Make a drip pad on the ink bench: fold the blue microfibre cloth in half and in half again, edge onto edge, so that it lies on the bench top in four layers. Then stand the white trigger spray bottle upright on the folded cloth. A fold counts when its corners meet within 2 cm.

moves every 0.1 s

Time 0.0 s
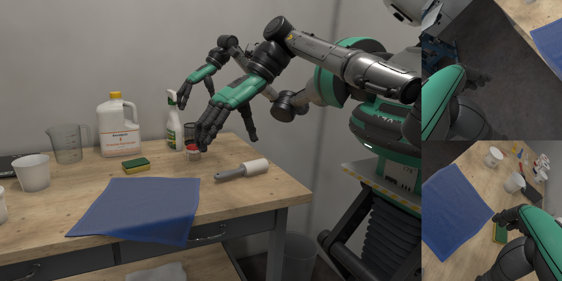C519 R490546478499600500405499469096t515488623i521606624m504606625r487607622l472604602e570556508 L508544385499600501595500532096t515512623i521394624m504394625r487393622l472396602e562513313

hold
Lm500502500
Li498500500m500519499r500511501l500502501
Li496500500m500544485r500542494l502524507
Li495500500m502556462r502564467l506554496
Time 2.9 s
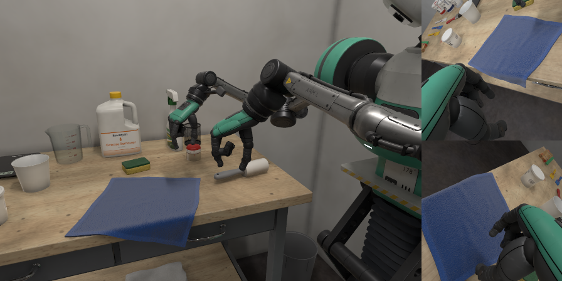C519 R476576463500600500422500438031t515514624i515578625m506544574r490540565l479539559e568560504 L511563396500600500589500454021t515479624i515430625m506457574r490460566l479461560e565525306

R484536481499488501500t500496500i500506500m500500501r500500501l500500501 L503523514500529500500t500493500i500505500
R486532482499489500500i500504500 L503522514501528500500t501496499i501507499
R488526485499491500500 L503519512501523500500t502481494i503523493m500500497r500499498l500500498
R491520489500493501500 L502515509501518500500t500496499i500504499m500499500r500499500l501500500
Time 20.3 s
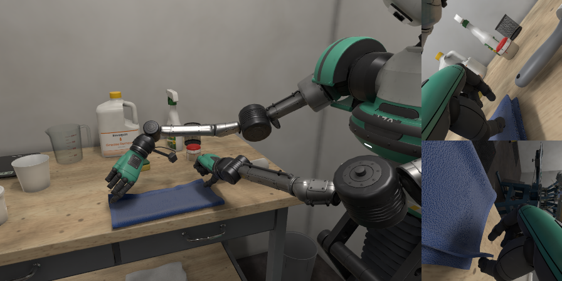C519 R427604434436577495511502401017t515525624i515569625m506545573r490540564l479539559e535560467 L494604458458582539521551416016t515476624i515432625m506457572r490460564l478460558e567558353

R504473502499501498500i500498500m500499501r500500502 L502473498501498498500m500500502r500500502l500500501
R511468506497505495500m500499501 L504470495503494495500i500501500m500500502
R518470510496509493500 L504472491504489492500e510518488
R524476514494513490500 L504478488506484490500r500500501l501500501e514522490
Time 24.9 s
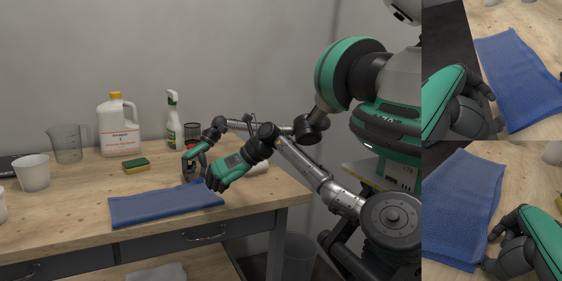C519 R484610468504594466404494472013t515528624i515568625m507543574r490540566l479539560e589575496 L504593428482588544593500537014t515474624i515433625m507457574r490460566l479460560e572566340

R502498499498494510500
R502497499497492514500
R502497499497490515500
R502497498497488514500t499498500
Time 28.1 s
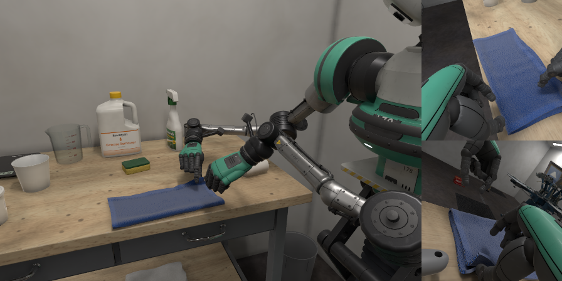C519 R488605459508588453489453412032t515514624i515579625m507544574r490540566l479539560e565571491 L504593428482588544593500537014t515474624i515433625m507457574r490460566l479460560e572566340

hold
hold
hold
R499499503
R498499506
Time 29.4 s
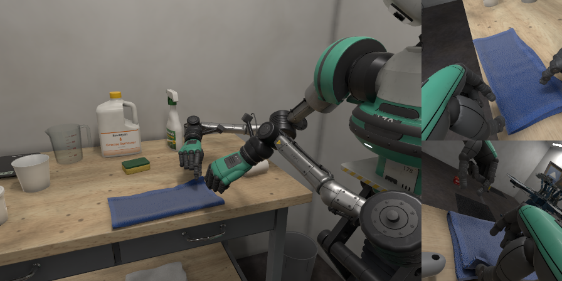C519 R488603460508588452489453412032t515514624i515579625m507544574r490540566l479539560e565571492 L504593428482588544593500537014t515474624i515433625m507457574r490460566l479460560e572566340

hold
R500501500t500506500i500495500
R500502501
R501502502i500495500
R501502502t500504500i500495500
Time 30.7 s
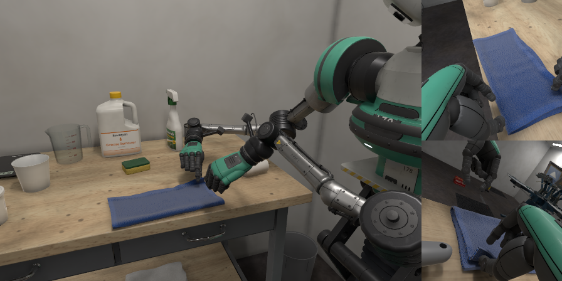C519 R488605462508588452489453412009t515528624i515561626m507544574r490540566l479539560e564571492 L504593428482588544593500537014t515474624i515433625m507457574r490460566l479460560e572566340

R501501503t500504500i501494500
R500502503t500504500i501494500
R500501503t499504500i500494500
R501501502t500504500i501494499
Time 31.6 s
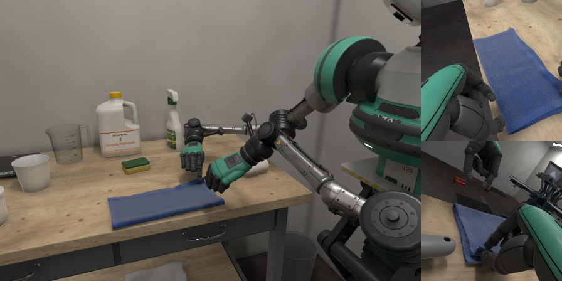C519 R489606464508588452489453412000t515536625i517551625m507544574r490540566l479539560e564570492 L504593428482588544593500537014t515474624i515433625m507457574r490460566l479460560e572566340

Rt500507499
Rt501512496i502491497
R502500499t503529487i505473487m500500497r500500498l500500498
R504500499t506543474i509459472r500500497l501500497
R506500498t507546470i510456467m500500497
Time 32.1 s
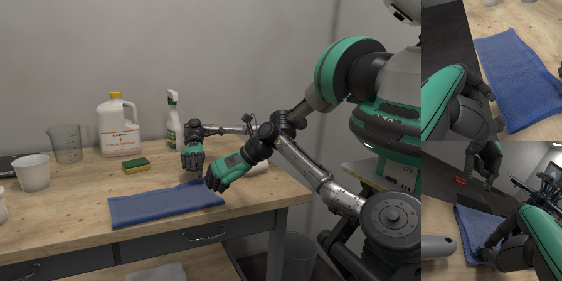C519 R489607464509588452489453412000t515539625i517551625m507544572r490540564l479539558e565570493 L504593428482588544593500537014t515474624i515433625m507457574r490460566l479460560e572566340

R508500497m500500497r500500497l501501497
R509500497m500500497r500500497
R508501497m500500497l500500498
R505501499m500500497r500500497l500500498
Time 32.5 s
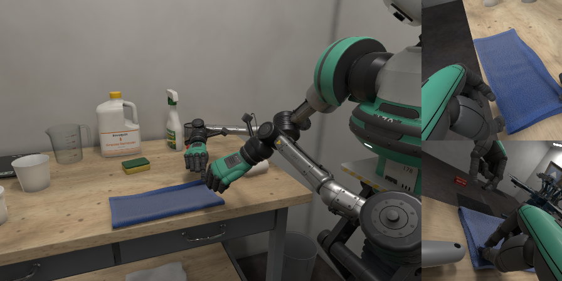C519 R493607463508588453489453412000t514540624i517551625m507544568r491540561l479540555e569572493 L504593428482588544593500537014t515474624i515433625m507457574r490460566l479460560e572566340

R502500500i511455467m500500497l500500498
Rm500500497r499501497l500501498
Rt508545470m500500497l500501498
Rt508545471m500501498
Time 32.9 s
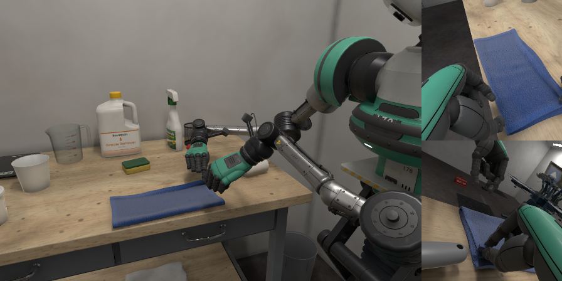C519 R493607463508588452489453412000t514540624i517551625m507544564r490541558l479541552e569572493 L504593428482588544593500537014t515474624i515433625m507457574r490460566l479460560e572566340

Rm500501498r500501498l500501498
R500498500m500501499
R499490497r500501499
R497480492r500502499e499496504
R496470487
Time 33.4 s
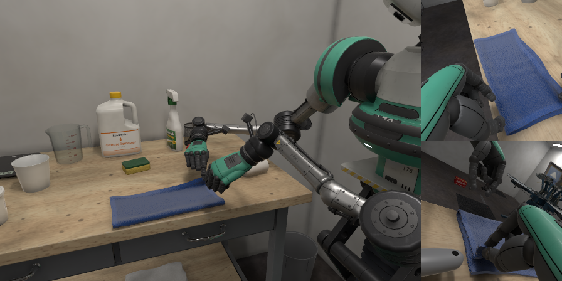C519 R492603462508588452489453412000t514540624i517551626m507545563r490542556l478542551e569571494 L504593428482588543593500537014t515474624i515433625m507457574r490460566l479460560e572566340

R496465483
R498464477
R499468472
R500476470
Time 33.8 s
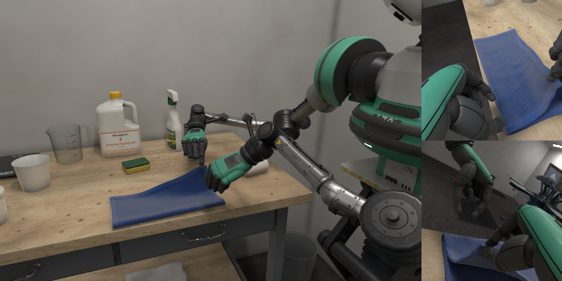C519 R491591454508588453489454412000t514540624i517551626m507545563r490543555l478542551e568571494 L504593428482588543593500537014t515474624i515433625m507457574r490460566l479460560e572566340

R501486474
R502508488499500500500
R504528504
R504537518
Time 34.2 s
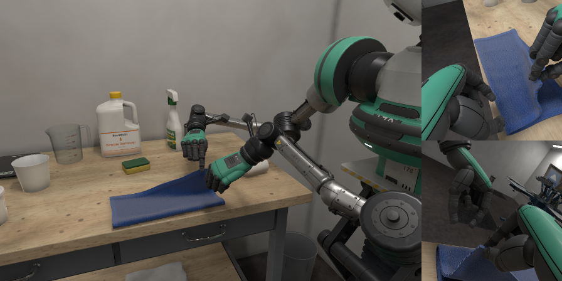C519 R492591447509588452489453412000t514540624i517551625m507545563r490543555l478542551e569572493 L504593428482588544593500537014t515474624i515433625m507457574r490460566l479460560e572566340

R503534526
R502528529
R501523528
R500517524
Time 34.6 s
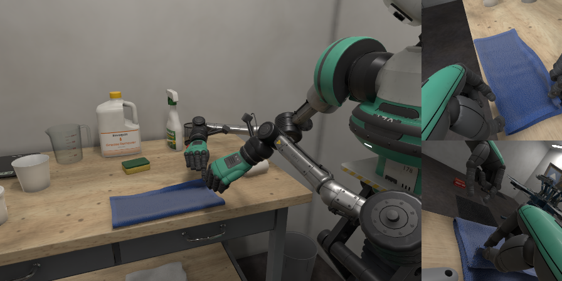C519 R493603458509587452489453413000t514540624i517551625m507545563r490543555l478542551e570572493 L504593428482588544593500537014t515474624i515433625m507457574r490460566l479460560e572566340

R499511518i511455467
R499505510
hold
R500500500
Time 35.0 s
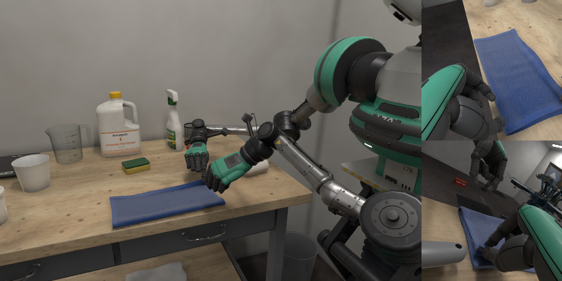C519 R493606463509587452490453412000t514540624i517551626m507545563r490543555l478542551e569572493 L504593428482588543593500537014t515474624i515433625m507457574r490460566l479460560e572566340

hold
Rt508545472i511456468
R500499500t505533482i507467480m500499502r500499502l500499501
R500498501t502508495i501493495m500499506r500498506l501499503
R499497503t501489500i499513500m500497509r500498509l501498507
R498497504t501486500i498517500m500499508r500498507l500499505
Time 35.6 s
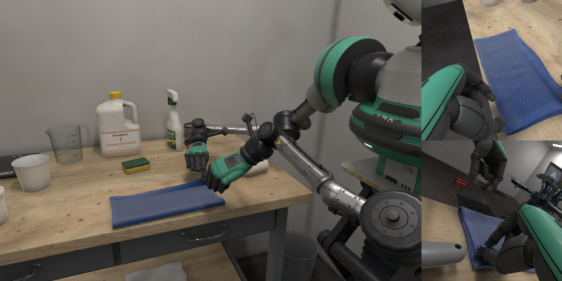C519 R492606463509587452489453412000t514539623i516553625m507543568r490541561l479540554e568571494 L504593428482588544593500537014t515474624i515433625m507457574r490460566l479460560e572566340

R498496506t501484501i498518500m500499504r500499505l500499503
R498495507t500491501i499509500m500500502l500500502
R497493509t500498500i500502500m500501502
R497492509500501500500i500498500l500500502
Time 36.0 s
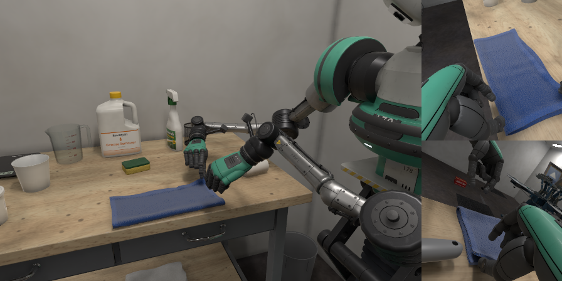C519 R491604466509587452489453412016t515524624i515569625m507542573r490540566l479539558e567570494 L504593428482588544593500537014t515474624i515433625m507457574r490460566l479460560e572566340

R498492507502506497500t500502500i500498500
R499493504504513494500
R499493502506519491500
R499492501506522489500e525500511
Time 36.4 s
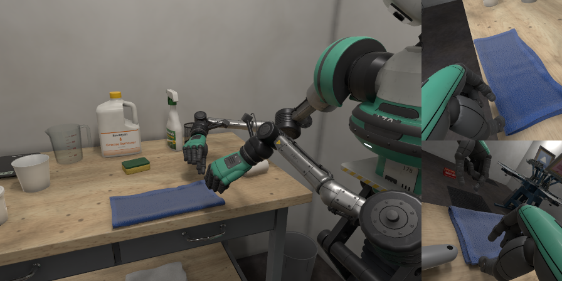C519 R491601469508589455472459413014t515526624i515568625m507543574r490540566l478539559e572570497 L504594428482588544593500537014t515474624i515433625m507457574r490460566l479460560e572566340

R499491501506524488500e525499511
R499491501506524489500
R499492502507524489500
R499492502507524489500
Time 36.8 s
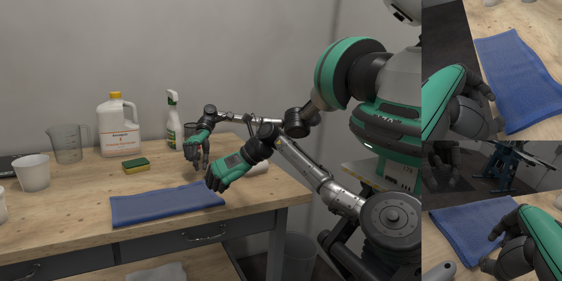C519 R490598469508592460439473425014t515526624i515568625m507543574r490540566l478539559e581569501 L504593428482588544593500537014t515474624i515433625m507457574r490460566l479460560e572566340

R499492502507524488500
R499492501506524488500
R498492501506522489500
R498493501506520491500
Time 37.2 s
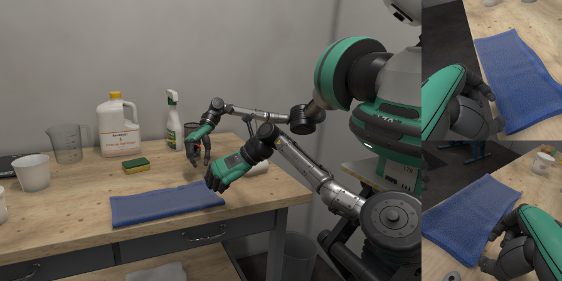C519 R490595470511593466415491448014t515526624i515568625m507543574r490540566l478539559e586567504 L504593428482588544593500537014t515474624i515433625m507457574r490460566l479460560e572566340

R499494501505516493500
R500496501503511495500
R500498500501506497500
hold
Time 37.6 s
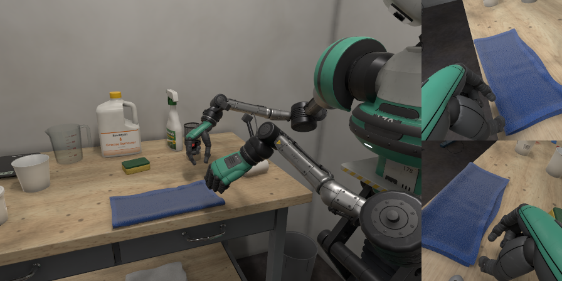C519 R489593471512594468407500463014t515526624i515568625m507543574r490540566l478539559e587565505 L504593428482588544593500537014t515474624i515433625m507457574r490460566l479460560e572566340

hold
hold
R502503498499500502500 L501503502499500502500
R504510495498500506500 L503510507498500506500
R506519491497500508500 L504518511497500508500
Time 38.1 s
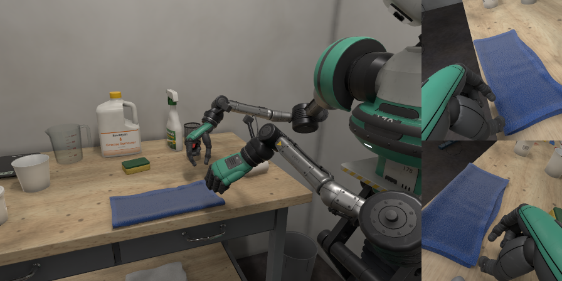C519 R490595470509594467407496464014t515526624i515568625m507543574r490540566l478539559e590567504 L504595429479588542593504537014t515474624i515433625m507457574r490460566l479460560e573567340

R507525489 L504524512
R506526489 L504525511
R504522491 L502522509
R502518494 L501517506
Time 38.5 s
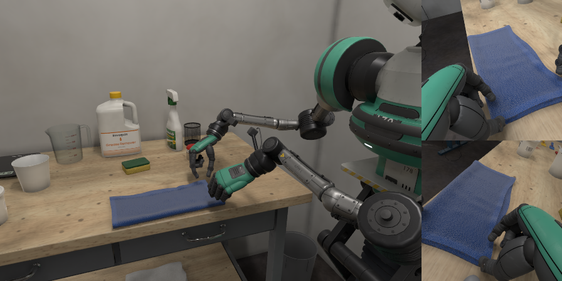C519 R492605466505594465407491463014t515526624i515568625m507543574r490540566l478539559e594571500 L505605434476588541593509537014t515474624i515433625m507457574r490460566l479460560e575570345

R501513497 L500511503
R501509498 L500507501
R501506499 L500506501
R501505499 L500505501
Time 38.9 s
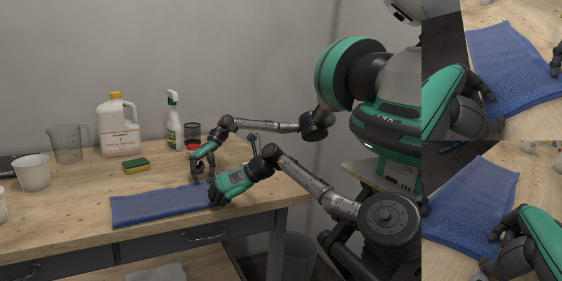C519 R492609465505594465407492463014t515526624i515568625m507543574r490540566l478539559e595572499 L505608435475588541593509537014t515474624i515433625m507457574r490460566l479460560e576571346

R500505499t501506499i501495499m500500499 L499504501
R500505499t501514496i502488497m500500497r500500497l501500498 L499503501
R500504499t502520494i503481494 L499503501
R501503499t501514496i502486496m500500497l501501497 L500503501
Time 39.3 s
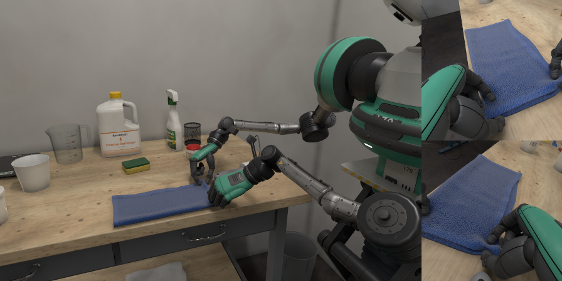C519 R492611464505594465407491464000t516537622i517559623m507543572r490540564l479539558e595573499 L505610435475588541593509537014t515474624i515433625m507457574r490460566l479460560e576571347

Rt500504499i500496499m500500497r500500497
Rt500500501i500499500m500500497l500500498
Rt500498501i500500501m500500497r500500497l500500498
Rt500498501i500501501m500500497r500500497l500500498
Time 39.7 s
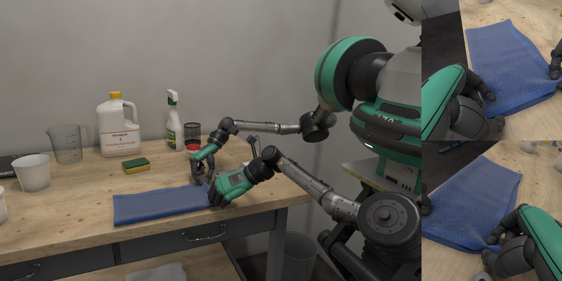C519 R492611464505594465407491464000t516537623i517559623m507544568r490540561l479540555e595573498 L505610435475588541593509537014t515473624i515433625m507457574r490460566l479460560e576571347

Rt500502500i500498500r500501498l500501498 Lt499499500i500502500
R500503499t501516494i502485494l500501500 L500502501500500499500t499496500i500505500
Rt503531485i505471485r499502500 L501503501501500498500
Rt506538477i508463477m500501498r499501499l500500499 L502503501i500505500
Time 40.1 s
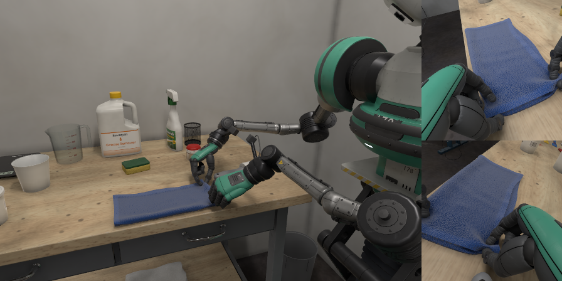C519 R492611464505594465407491464000t516539622i516558623m507544566r491541559l479541554e595573498 L505610436476588541593508537011t515472624i515434626m507457574r490460566l479460560e576571347

R501503500r499501498l500501498 L503503501t500497500i501506500
Rt506537478i508464477m500501498 L503503502500500499500t500497501i501506500
Ri508463477m500501498r500501498l500501498 L503504502t500497500i500503499
R500504500t506537477 L504504502t500496500
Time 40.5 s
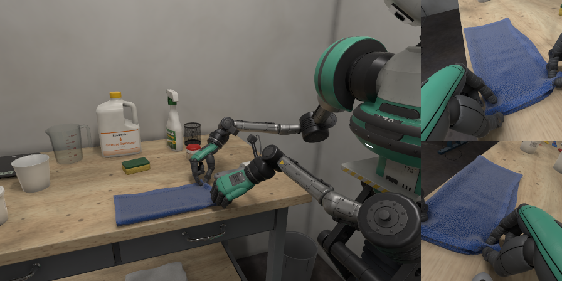C519 R492611464504594465407491464000t515541622i516558623m507545564r490542557l478542552e595573498 L506610436477588542593507537005t515468625i516438626m507457574r490460566l479460560e577571347

Rt506537477i509462476r500501499 L504504502t500495500
R500503500 L503503502
L503504501t500496500i500501500
Ri509461476 L502504501t500495500
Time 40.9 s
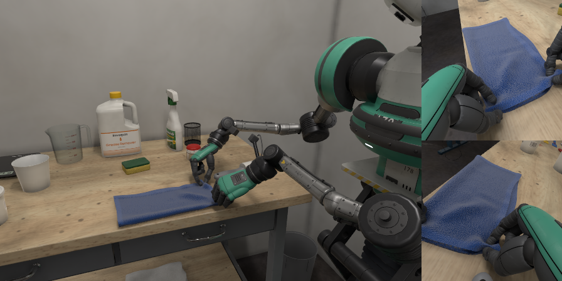C519 R492611464504594465407491464000t515541622i516558623m507545563r490543556l478542551e595573498 L507610437477588542593507537002t515464625i515437626m507457574r490460566l479460560e577572347

Lt500495500
Lt500495500
Rt506538476i509461475 Lt500493499
hold
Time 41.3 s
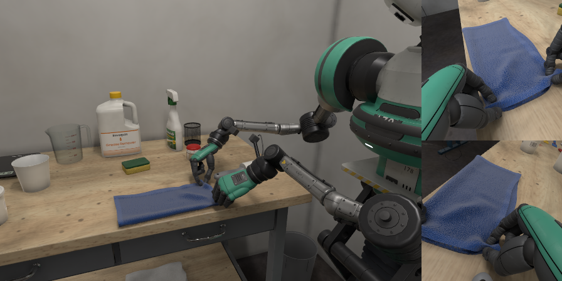C519 R492611464504594465407491464000t515541622i516558624m507545563r490543556l478542551e595573498 L507610437476588542593507537000t515460625i515435626m507457574r490460566l479460560e577572347

hold
R500495500 L500496500t499496499e494494498
R500486501501500498500 L499487500t501485493i503519494m500500499r500500499l500500499e489488495
R500473501501500497500 L498474500501500500500t504469482i507535483m500500497r500500497l500500497e488487494
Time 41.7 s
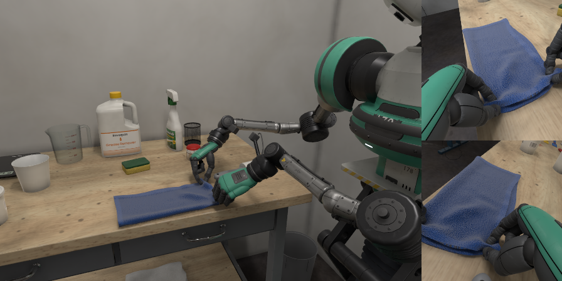C519 R492609464505594465407492464000t515541622i516558624m507545563r490543556l478542551e595572499 L507608437477588542593507537000t515455624i516437626m507457574r490460566l479460559e575569347

R500464501501500497500 L499465500502500500500t507458471i510545472e485483493
R501456501501499497500 L499458499502500501500m500500497r500500497e481477491
R501453501501499497500 L499455499502500501500i510542473m500500497r500500497l501499498e478470491
R500455501501500497500 L498456499502500501500m500500497l501499498e480470492
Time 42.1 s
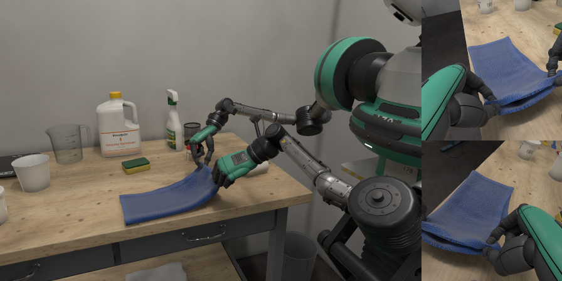C519 R493592465509594467407496463000t515541622i516558624m507545563r490543556l478542551e591568504 L507592437476586544593507537000t515454623i515438625m507457570r490460562l479460556e568561343

R500459501501500497500 L498460500502500500500m500500497r500500497l501499498e482470493
R500467501 L499468500502500500500i510543473m500500497r500500497l500500498e485472494
R500475501501500498500 L500475500m500500497l500500498e488475495
R500486500 L500486500m500500497r500499497l500500498e493484497
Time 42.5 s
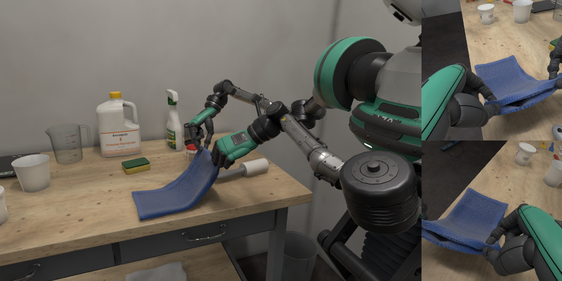C519 R493578465512594468407499464000t515541622i516558624m507545563r490543556l478542551e586563507 L507579437475585546593507537000t515454623i515438625m507456567r490460559l479459554e562549341

L500495500m500500497l500500498
Ll500499498
Lm500499498r500499499
Ll500499499
R496501499 L496501499500500501500r499499499
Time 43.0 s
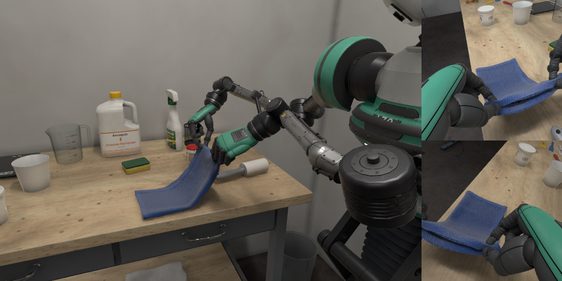C519 R493577465513594468407500464000t515541622i516558624m507545563r490543556l478542551e586562507 L507577437475585546593506537000t515454623i515438625m507456563r490458557l478458551e561548341

R488504497 L487504497501500502500r499499499
R477507494 L476507494501500502500
R467511490 L466511491501500503500
R460514488 L461514490502500504500r500499500e500500498
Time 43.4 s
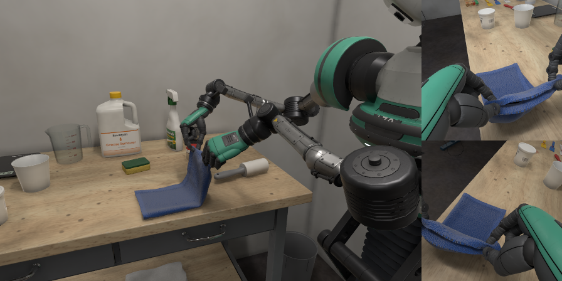C519 R485580463513594468407500463000t515541622i516558624m507545563r490543556l478542551e578560508 L498580435473584547592509537000t515454623i515438625m507455563r490457556l478458551e561548340

R457518488 L458518488502500505500e500501499
R458521487 L458520487502500505500e501502501
R459523486500500501500 L460524486502500505500e503505504
R461525485 L462526486502500505500e503507507
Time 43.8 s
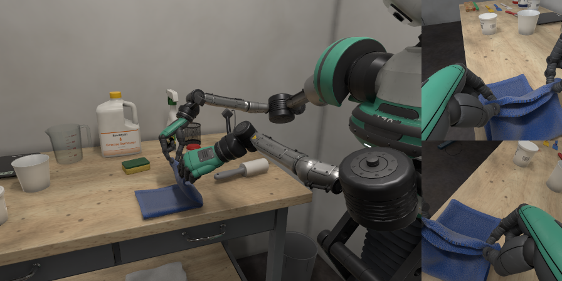C519 R468588458513594469407501463000t515541622i516558624m507545563r490543556l478542551e564557504 L481588430468581549592514537000t515453623i515438625m507455563r490457556l478458551e561549341

R463529485 L465529486502500505500e504508510
R467532485 L468531486502500505500e503508513
R472530487 L472530488
R478528489500500501500 L478527490501500502500
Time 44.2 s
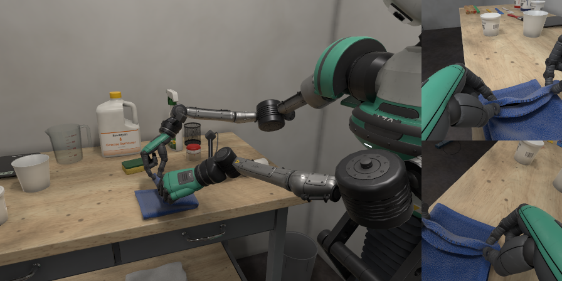C519 R454600453513594468407501463000t515541622i516558624m507545563r490543556l478542551e552561492 L467600425464578551591518537000t516453623i515438625m507455563r490457556l478458551e563552346

R485522492 L485520494
R491514495 L491514496
R496506498
hold
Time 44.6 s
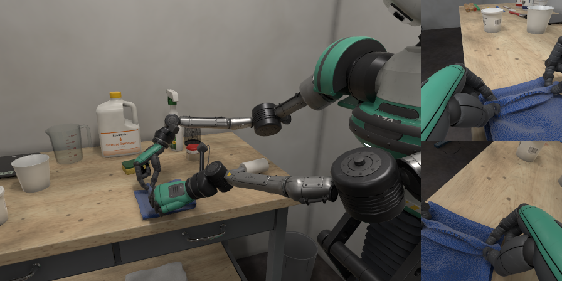C519 R449606451513594468407500463000t515541622i516558624m507545563r490543556l478542551e548563487 L463606423463577552591518537000t516453623i515438625m507455563r490457556l478458551e564553351

L500500500500500501500
hold
L500500500
hold
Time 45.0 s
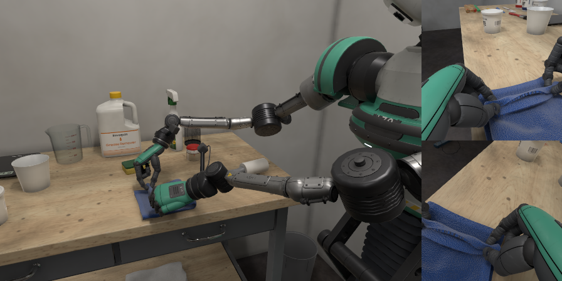C519 R449606451513594468407500463000t515541622i516558624m507545563r490543556l478542551e549563487 L463606423462577552591519537000t516453623i515438625m507455563r490457556l478458551e564553351

hold
R499500499 L499500499
R497500499 L497500497
R496500498 L496500497
R496500498 L497500497
